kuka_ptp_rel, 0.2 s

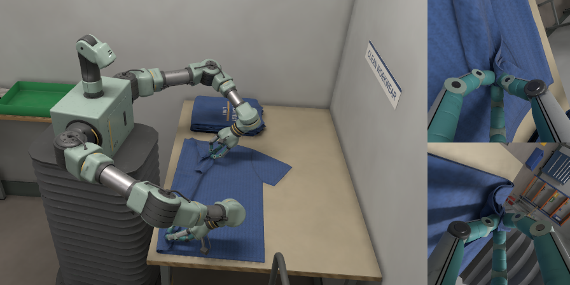R joints 87 26 -119 78 -100 134 -13, 363 -217 842, -83 -14 -54, -54 -9 84, 4, tips 0 -6 146, 9 7 147, -10 7 146. L joints 92 44 -114 87 159 -114 85, 394 272 845, -61 -10 -79, -78 -13 62, 4, tips 0 4 147, 10 -8 147, -10 -8 147. Torso joints 317. Base. Camera 680 -1142 1936, -16 80 -58, 97 22 4

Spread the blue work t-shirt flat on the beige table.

R: PTP_REL {A1 0.08, A2 0.91, A3 0.84, A4 1.62, A5 0.04, A6 -0.79, A7 1.42}
R: GRIP(29.7)
L: PTP_REL {A1 3.00, A2 1.81, A3 -0.08, A4 5.20, A5 -0.46, A6 0.95, A7 2.88}
L: GRIP(32.2)
